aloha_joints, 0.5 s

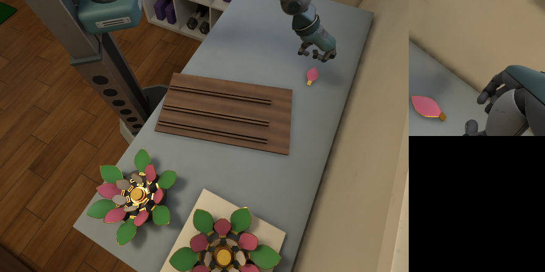R joints 29 55 76 10 12, 697 -330 149, 11 9 -99, 78 -63 3, 17, tips 17 24 106, 17 69 107, 6 43 74. Torso joints 686. Base. Camera 256 -769 710, 4 39 -92, 98 -19 -4
[0.508, 0.961, 1.322, 0.173, 0.212, 0.18, 0.017, 0.024, 0.106, 0.017, 0.069, 0.107, 0.006, 0.043, 0.074, 0.686, 0.000, 0.000, 0.000]

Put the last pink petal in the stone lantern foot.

[0.517, 1.316, 0.945, 0.182, 0.206, 0.16, 0.018, 0.025, 0.107, 0.017, 0.065, 0.107, 0.006, 0.044, 0.074, 0.686, 0.000, 0.000, 0.000]
